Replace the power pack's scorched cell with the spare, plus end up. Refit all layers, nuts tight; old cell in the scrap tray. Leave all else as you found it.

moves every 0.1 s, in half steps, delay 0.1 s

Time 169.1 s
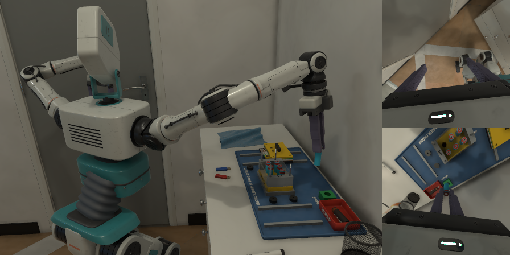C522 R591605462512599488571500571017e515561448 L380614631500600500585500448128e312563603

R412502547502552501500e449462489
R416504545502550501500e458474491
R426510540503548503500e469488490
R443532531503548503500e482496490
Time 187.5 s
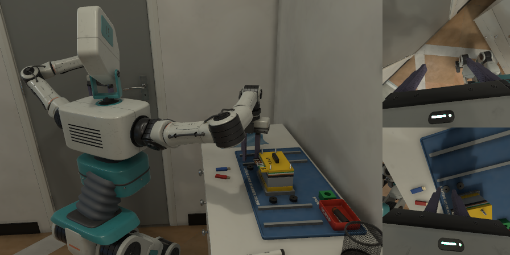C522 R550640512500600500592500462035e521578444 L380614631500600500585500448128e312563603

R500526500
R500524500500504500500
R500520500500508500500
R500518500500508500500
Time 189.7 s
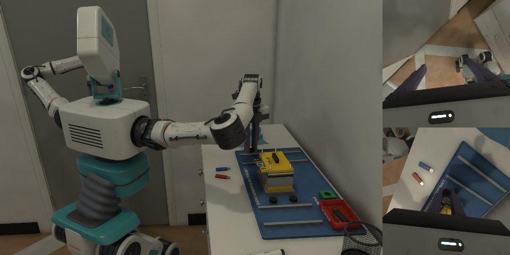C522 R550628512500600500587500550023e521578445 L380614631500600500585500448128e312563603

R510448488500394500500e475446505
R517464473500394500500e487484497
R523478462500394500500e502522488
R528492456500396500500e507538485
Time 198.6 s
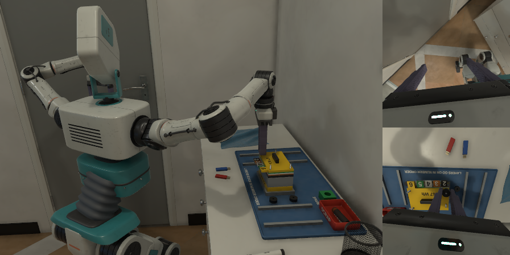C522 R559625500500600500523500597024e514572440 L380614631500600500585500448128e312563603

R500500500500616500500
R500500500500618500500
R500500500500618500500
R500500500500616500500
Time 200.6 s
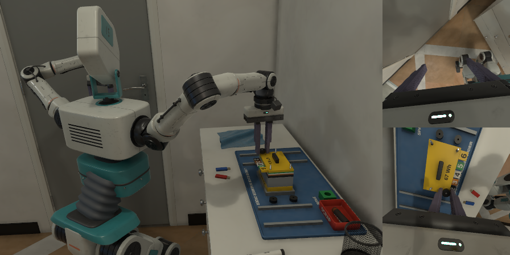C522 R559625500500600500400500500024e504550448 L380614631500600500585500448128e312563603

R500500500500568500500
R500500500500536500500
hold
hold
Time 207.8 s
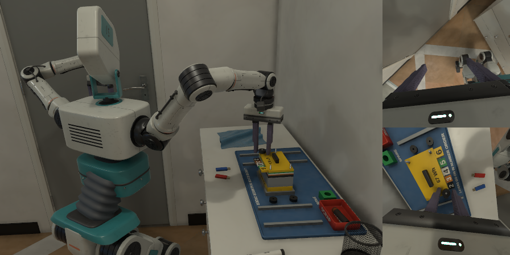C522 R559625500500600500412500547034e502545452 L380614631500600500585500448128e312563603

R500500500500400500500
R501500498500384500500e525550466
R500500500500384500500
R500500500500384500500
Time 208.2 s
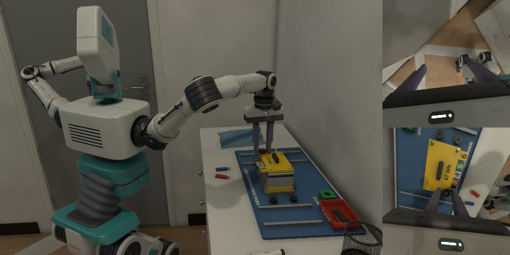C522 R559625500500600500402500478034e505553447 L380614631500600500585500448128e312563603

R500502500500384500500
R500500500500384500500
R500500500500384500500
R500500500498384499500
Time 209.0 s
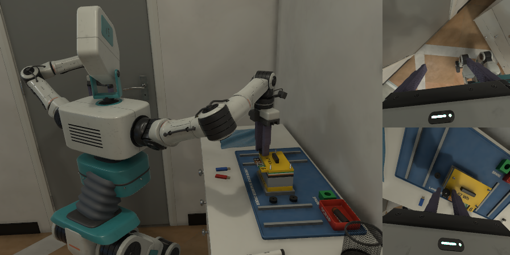C522 R559625500500600500543500410034e514571441 L380615631500600500585500448128e312563603

R500500500500382500500
R500500500500384500500e498498499
R500502500500384500500e499496502
R500500500500384500500e500500500
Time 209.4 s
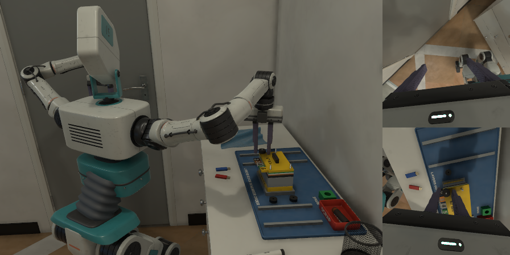C522 R559625500500600500597500478034e515573440 L380614631500600500585500448128e312563603

R500500500500384500500e500502500
R501500498500384500500e500498500
R500500500500382500500e500498500
R500500500500382500500
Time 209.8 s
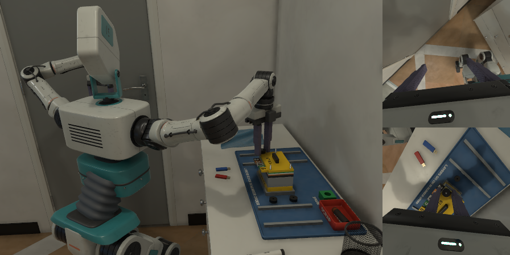C522 R559625500500600500578500562034e515573440 L380614631500600500585500448128e312563603

R500500500500384500500e500502500
R500500500500384500500e499496502
R498500499500388500500e497490503
R500500500500406500500
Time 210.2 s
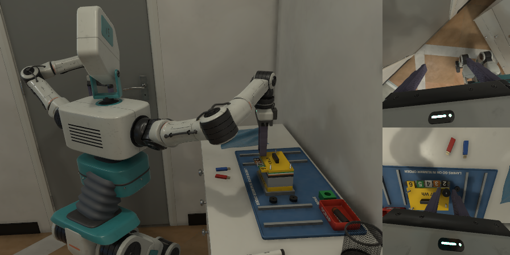C522 R559625500500600500500500600034e515573440 L380614631500600500585500448128e312563603

R500500500500432500484
R500500500500464500500
hold
R500500500
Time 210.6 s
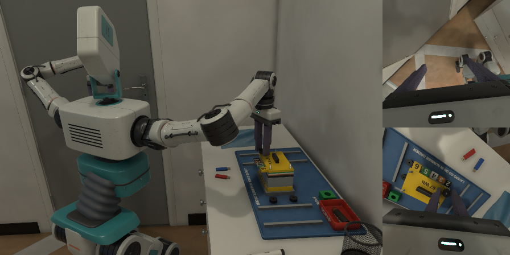C522 R559625500500600500459500591034e515574440 L380614631500600500585500448128e312563603

hold
hold
R500500500498508499500
R500502500498550499492
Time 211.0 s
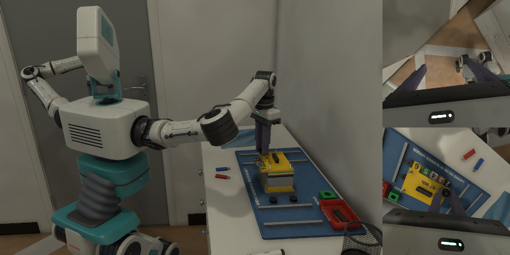C522 R558625500500600500460500592025e515574440 L380614631500600500585500448128e312563603

R500502500500594500500
R501502498500612500500
R501502498500616500500
R501502498500616500500e482460509
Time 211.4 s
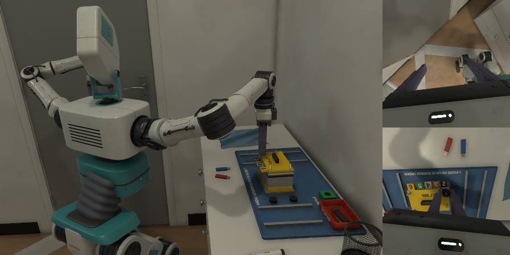C522 R558625500500600500528500596025e513570441 L380614631500600500585500448128e312563603

R501502498500616500500
R501502498500618500500
R501502498500618500500
R501502498500616500500
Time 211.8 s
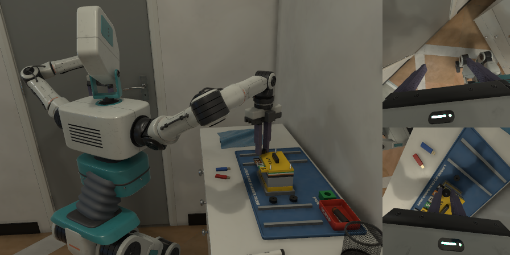C522 R559625500500600500593500537025e509561443 L380614631500600500585500448128e312563603

R500502497500616500500e478452523
R500502497500618500500
R498502499500618500500e487474515
R498502499500616500500e499496504
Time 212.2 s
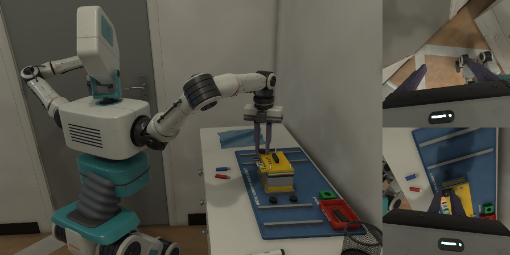C522 R559625500500600500587500451025e505551448 L380615631500600500585500448128e312563603

R498502499500616500500e501502498
R498502499500616500500e501504498
R498502499500616500500e499498502
R498502499500618500500e499498502
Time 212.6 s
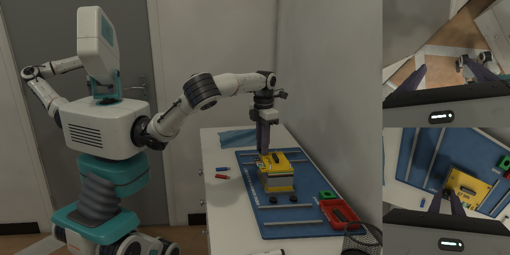C522 R559625500500600500516500401025e504551448 L380615631500600500585500448128e312563603

R498502499500618500500e503504497
R498502499500616500500e501502498
R500502500500616500500e499498502
R500502500500616500500e497498500
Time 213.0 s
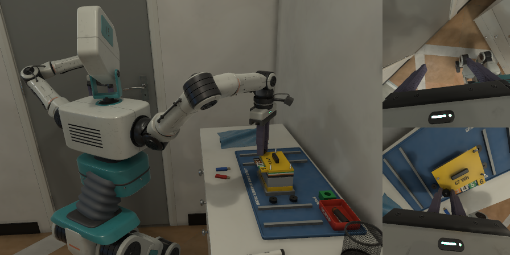C522 R559625500500600500433500426025e505551448 L380614631500600500585500448128e312563603

R500502500500616500500e498500499
R500502500500618500500e492486509
R500502500500614500510
R500502500500592500500e492486509
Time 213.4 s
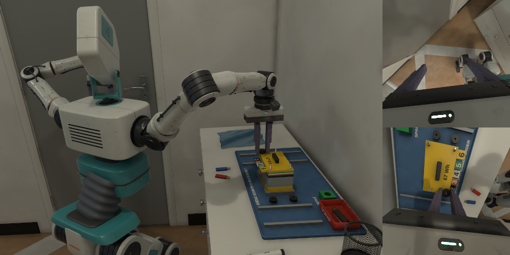C522 R559625500500600500400500506025e504549449 L380614631500600500585500448128e312563603

R500502500500566500500
R500502500500536500500
hold
hold
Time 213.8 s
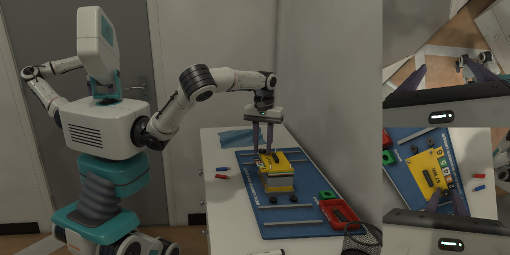C522 R558626500500600500412500547035e502546452 L380614631500600500585500448128e312563603

hold
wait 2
R500500500500450500500e511524480
R500500500500402500500
R500500500500386500500
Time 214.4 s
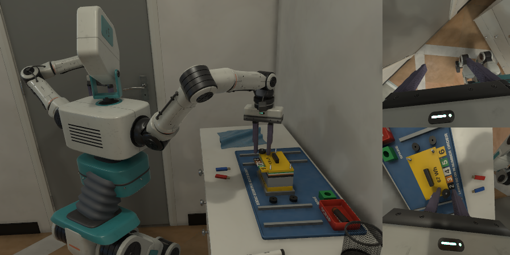C522 R558626500500600500405500532035e503548450 L380614631500600500585500448128e312563603

R500500500500384500500
R500500500500384500500
R501500498500384500500
R500500500500382500500e522548482
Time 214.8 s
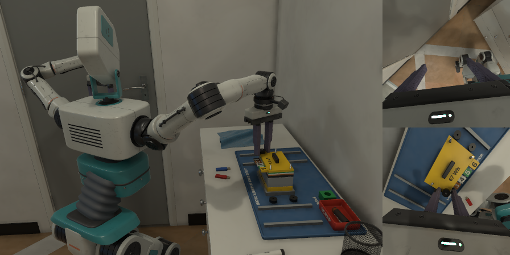C522 R558626500500600500415500447035e508558444 L380614631500600500585500448128e312563603

R500500500500382500500
R500500500500384500500
R500500500500384500500
R500500500500384500500
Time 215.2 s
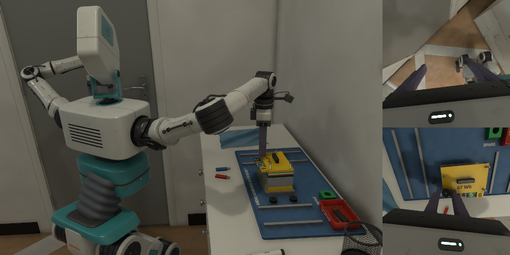C522 R559625500500600500489500401035e512567441 L380614631500600500585500448128e312563603

R500502500500384500500
R500502500500384500500e506512499
R500500500500384500500
R500498500500384500500e503504500
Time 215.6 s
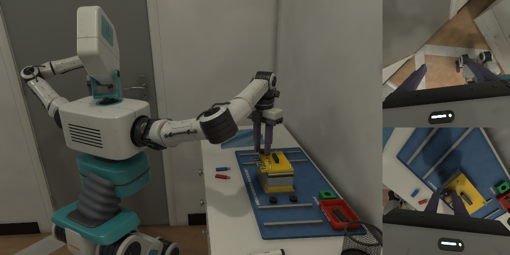C522 R559626500500600500571500430035e515573440 L380614631500600500585500448128e312563603

R500500500500384500500e500498500
R500500500500384500500e497496500
R500500500500382500500e497496500
R500500500500382500500
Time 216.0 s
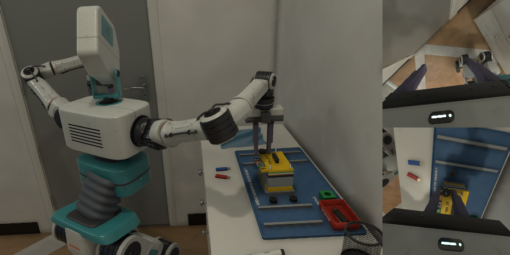C522 R559625500500600500599500511035e515573440 L380615631500600500585500448128e312563603

R500500500500384500500e500500500
R500502500500384500500
R500500500500384500500e497494500
R500500500500384500500
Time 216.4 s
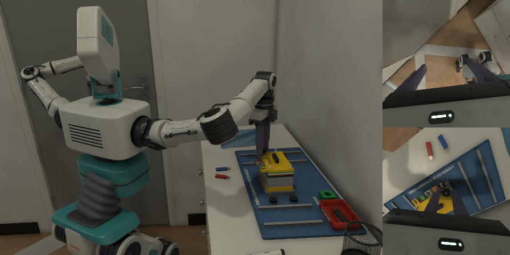C522 R559625500500600500553500585035e515574440 L380614631500600500585500448128e312563603

R500498500500388500500e499496502
R500500500500408500500
R500500500498434499483
R500502500500464500500
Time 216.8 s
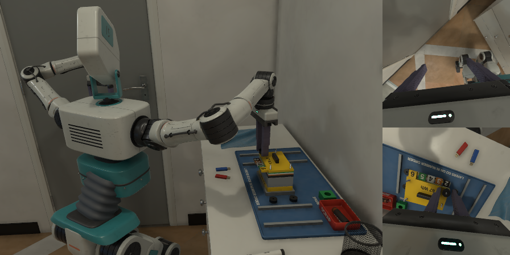C522 R559625500500600500475500597035e515573440 L380614631500600500585500448128e312563603

R500500500500488500500
hold
hold
hold
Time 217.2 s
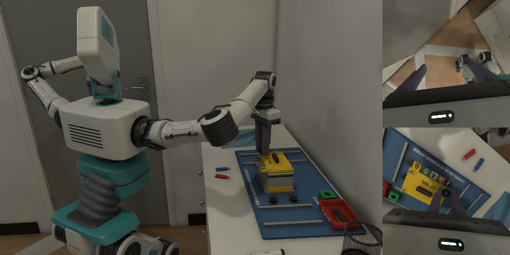C522 R559625500500600500459500591025e515575440 L380614631500600500585500448128e312563603

R500500500500510500500
R500500500500550500492e492480501
R500500500500594500500
R500502500500612500500
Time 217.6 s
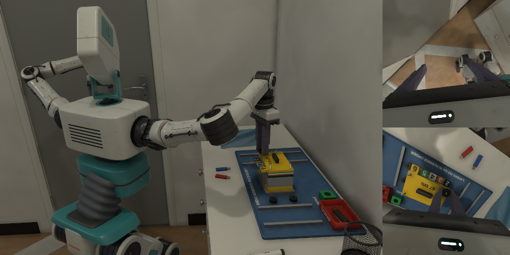C522 R559625500500600500475500597024e515573440 L380614631500600500585500448128e312563603

R500502500500616500500
R500502500500616500500
R500500500500616500500
R500502500500618500500e480458512
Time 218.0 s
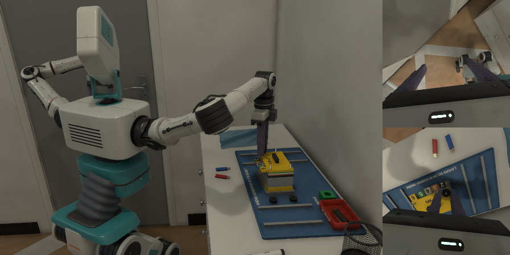C522 R559625500500600500559500581024e511565442 L380614631500600500585500448128e312563603

R500502500500618500500
R500502500500616500500
R500502500500616500500
R500502500500616500500
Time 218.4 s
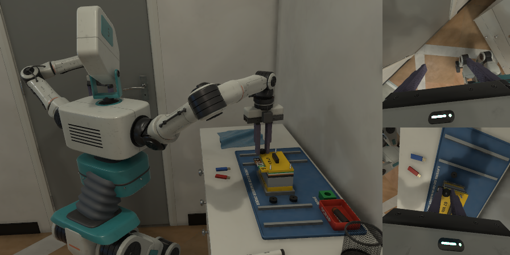C522 R559625500500600500600500504024e507556445 L380614631500600500585500448128e312563603

R500502500500616500500e487474515
R500502500500618500500e496494505
R500502500500618500500e498500499
R500502500500616500500e500502497
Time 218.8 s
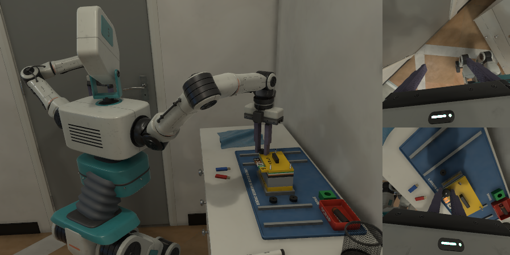C522 R559625500500600500566500425024e505551448 L380615631500600500585500448128e312563603

R500502500500618500500e499498502
R500502500500618500500e499498502
R500502500500618500500e500502497
R500502500500618500500e501500498
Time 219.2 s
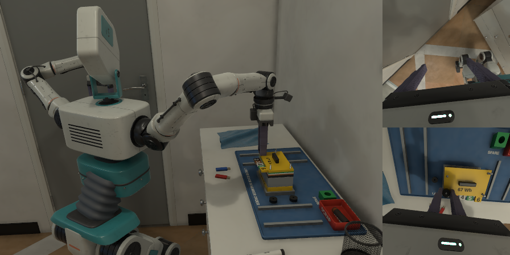C522 R559625500500600500482500402024e504550448 L380614631500600500585500448128e312563603

R500502500500618500500e500500500
R500502500500618500500e500502500
R500502500500620500500e501502498
R500502500500620500500e497494503
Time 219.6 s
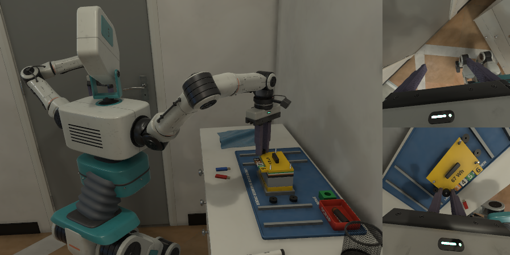C522 R559626500500600500413500452024e504550448 L380615631500600500585500448128e312563603

R500500500500616500500e494488508
R500500500500596500500
R498500499500568500500
R498500499500538500500
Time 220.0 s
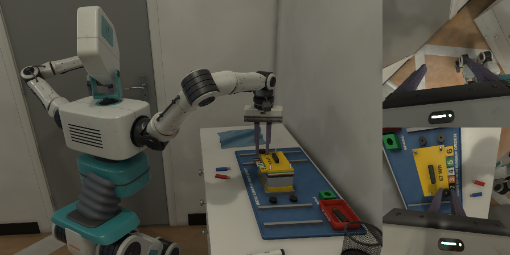C522 R559626500500600500405500532024e503548450 L380614631500600500585500448128e312563603

hold
R498500499499502502504
hold
hold
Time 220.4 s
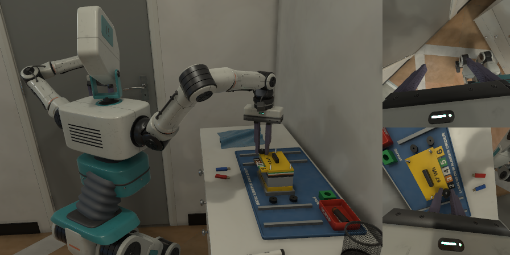C522 R559626500500600500412500547023e502546452 L380614631500600500585500448128e312563603

hold
R498500499500502500500
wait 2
R498500499499518502500
R498500499499534502500
R498500499500526500500
